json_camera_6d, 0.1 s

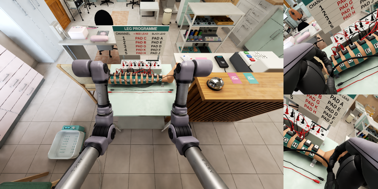R 224 -102 626, -9 52 85, 6 -85 52, 0, tips 15 36 108, 22 57 110, 5 45 62, -12 42 56, -28 40 51. L -222 -102 629, 9 52 85, 7 85 -52, 0, tips 15 -36 108, 22 -56 109, 5 -45 62, -12 -43 56, -28 -40 51. Base. Head 0 60. Camera 1579, 0 -50 -87
{"right": {"position": [0.224, -0.102, 0.626], "rotation": [-0.994, -0.101, -0.045, 0.063, -0.850, 0.523], "gripper": 0.000, "thumb": [0.015, 0.036, 0.108], "index": [0.022, 0.057, 0.110], "middle": [0.005, 0.045, 0.062], "ring": [-0.012, 0.042, 0.056], "little": [-0.028, 0.040, 0.051]}, "left": {"position": [-0.222, -0.102, 0.629], "rotation": [0.994, -0.104, -0.044, 0.066, 0.850, -0.523], "gripper": 0.000, "thumb": [0.015, -0.036, 0.108], "index": [0.022, -0.056, 0.109], "middle": [0.005, -0.045, 0.062], "ring": [-0.012, -0.043, 0.056], "little": [-0.028, -0.040, 0.051]}, "base": [0.000, 0.000, 0.000], "head": [0.002, 1.048]}

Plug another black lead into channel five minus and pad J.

{"right": {"position": [0.219, -0.108, 0.600], "rotation": [-0.982, -0.138, -0.130, 0.045, -0.837, 0.546], "gripper": 0.000, "thumb": [0.017, 0.045, 0.104], "index": [0.021, 0.048, 0.105], "middle": [0.005, 0.045, 0.063], "ring": [-0.012, 0.043, 0.056], "little": [-0.027, 0.039, 0.051]}, "left": {"position": [-0.217, -0.108, 0.602], "rotation": [0.981, -0.143, -0.132, 0.050, 0.838, -0.544], "gripper": 0.000, "thumb": [0.017, -0.044, 0.105], "index": [0.021, -0.048, 0.104], "middle": [0.005, -0.045, 0.062], "ring": [-0.012, -0.042, 0.056], "little": [-0.027, -0.040, 0.051]}, "base": [0.000, 0.000, 0.000], "head": [0.005, 1.048]}
